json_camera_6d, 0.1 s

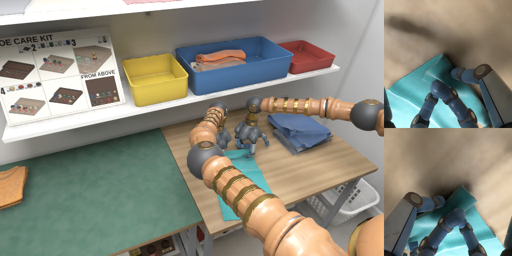R 266 117 1271, -6 79 62, 32 60 -73, 34, tips 0 -22 179, 139 0 161, 0 31 179, 22 0 138. L 124 137 1245, 4 76 64, -32 -60 73, 28, tips 0 22 179, 140 0 161, 0 -25 179, 23 0 138. Base. Camera 920, 1 -77 -64
{"right": {"position": [0.266, 0.117, 1.271], "rotation": [0.944, -0.158, 0.289, 0.324, 0.597, -0.734], "gripper": 0.034, "thumb": [0.000, -0.022, 0.179], "index": [0.139, 0.000, 0.161], "middle": [0.000, 0.031, 0.179], "ring": [0.022, 0.000, 0.138]}, "left": {"position": [0.124, 0.137, 1.245], "rotation": [-0.947, 0.236, -0.219, -0.319, -0.599, 0.734], "gripper": 0.028, "thumb": [0.000, 0.022, 0.179], "index": [0.140, 0.000, 0.161], "middle": [0.000, -0.025, 0.179], "ring": [0.023, 0.000, 0.138]}, "base": [0.000, 0.000, 0.000]}

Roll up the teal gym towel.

{"right": {"position": [0.266, 0.117, 1.271], "rotation": [0.944, -0.158, 0.289, 0.324, 0.597, -0.734], "gripper": 0.028, "thumb": [0.000, -0.022, 0.179], "index": [0.140, 0.000, 0.160], "middle": [0.000, 0.025, 0.179], "ring": [0.022, 0.000, 0.138]}, "left": {"position": [0.124, 0.137, 1.245], "rotation": [-0.947, 0.236, -0.219, -0.319, -0.600, 0.734], "gripper": 0.028, "thumb": [0.000, 0.022, 0.179], "index": [0.140, 0.000, 0.161], "middle": [0.001, -0.025, 0.179], "ring": [0.023, 0.000, 0.138]}, "base": [0.000, 0.000, 0.000]}
